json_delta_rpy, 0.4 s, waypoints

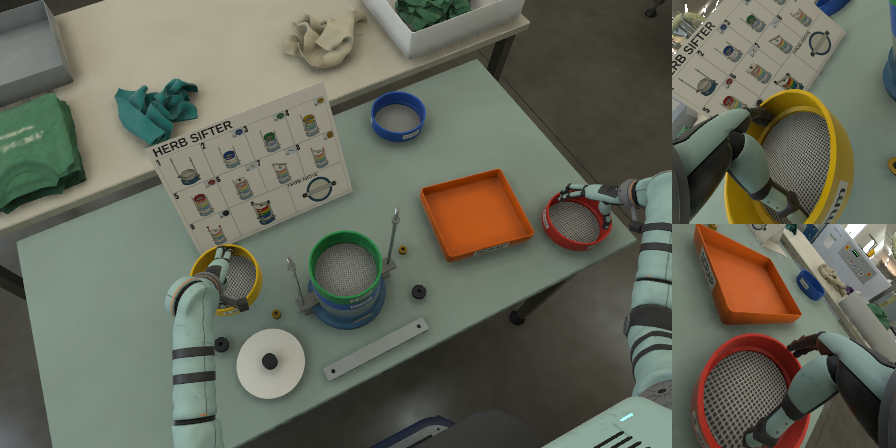R 447 -578 67, -3 4 -100, 94 35 -1, 81, tips 13 -18 99, 18 97 100, 4 98 101. L 632 237 102, -3 -7 -100, -94 34 1, 81, tips 1 17 96, 18 -110 90, 4 -110 92. Base. Camera 195 158 1062, 43 -17 -89, -43 -90 -3

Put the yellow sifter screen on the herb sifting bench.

{"right": {"position": {"x": 0.6, "y": -0.3, "z": -0.1}, "thumb": {"thumb_x": -0.1, "thumb_y": -0.1, "thumb_z": 0.0}, "index": {"index_x": 0.1, "index_y": 0.2, "index_z": -0.1}, "middle": {"middle_x": 0.1, "middle_y": -0.8, "middle_z": -0.5}}, "left": {"position": {"x": -0.1, "y": 4.5, "z": -76.0}, "rotation": {"roll": -0.7, "pitch": 0.1, "yaw": 0.5}, "thumb": {"thumb_x": 12.7, "thumb_y": 33.3, "thumb_z": -35.4}, "index": {"index_x": 7.0, "index_y": -7.9, "index_z": -7.7}, "middle": {"middle_x": -5.5, "middle_y": -23.3, "middle_z": -24.0}}, "base": {"forward": 0.1, "left": 0.3, "turn_left": 0.1}}
